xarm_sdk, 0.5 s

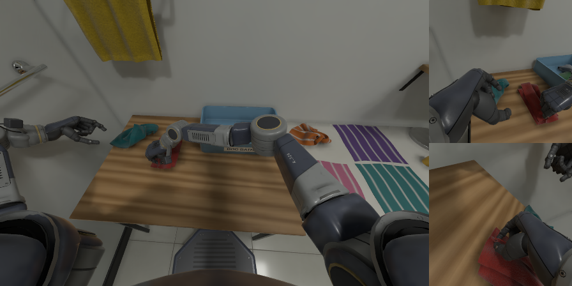R 445 257 36, 0 7 -100, 1 100 7, 0, tips 15 38 123, 16 56 124, 7 45 63, -10 43 56, -22 42 51. L 475 453 192, 8 -68 -73, -99 3 -13, 28, tips 16 -17 124, 15 -77 126, 6 -43 74, -10 -40 66, -21 -39 60. Base. Head 0 52. Camera 108 3 615, 61 0 -79, 0 -100 0
right.set_servo_cartesian([444.6, 257.3, 36.2, 176.1, 0.2, 179.7])
right.set_gripper_position(0)
right.move_thumb(15.2, 38.1, 123.1)
right.move_index(16.2, 56.4, 123.7)
right.move_middle(6.7, 44.7, 62.8)
right.move_ring(-9.9, 42.9, 55.5)
right.move_little(-21.8, 41.7, 50.6)
left.set_servo_cartesian([474.9, 453.0, 192.0, -169.7, -41.9, -98.8])
left.set_gripper_position(252)
left.move_thumb(15.5, -16.7, 124.3)
left.move_index(14.9, -77.0, 125.6)
left.move_middle(6.4, -43.4, 74.4)
left.move_ring(-10.1, -40.1, 65.7)
left.move_little(-21.5, -39.0, 59.6)
base.move(0.0, 0.0, 0.0)
head.move(0.0, 52.0)

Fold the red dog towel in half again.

right.set_servo_cartesian([445.8, 242.6, 82.3, 172.7, 0.0, 177.1])
right.move_thumb(16.2, 47.0, 120.2)
right.move_index(17.2, 48.4, 120.7)
right.move_middle(6.6, 44.5, 63.1)
right.move_ring(-10.0, 43.1, 55.2)
right.move_little(-21.4, 41.7, 50.6)
left.set_gripper_position(247)
left.move_thumb(15.2, -16.6, 124.3)
left.move_index(14.9, -77.1, 125.6)
left.move_middle(5.7, -43.4, 74.5)
left.move_ring(-10.2, -40.1, 65.3)
left.move_little(-21.2, -39.0, 59.7)
base.move(-0.1, 0.0, 0.0)
